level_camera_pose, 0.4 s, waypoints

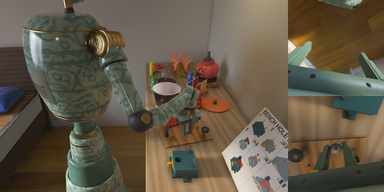R 193 682 870, 0 100 1, -92 1 -38, 29. L -135 742 1253, 0 100 0, -72 0 69, 110. Base. Camera 773, -1 48 88, 100 3 0
R548671468500600501408501462029 L466685563500600500428500569110 B500500500

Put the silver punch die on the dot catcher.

R537671442500600500409500460027
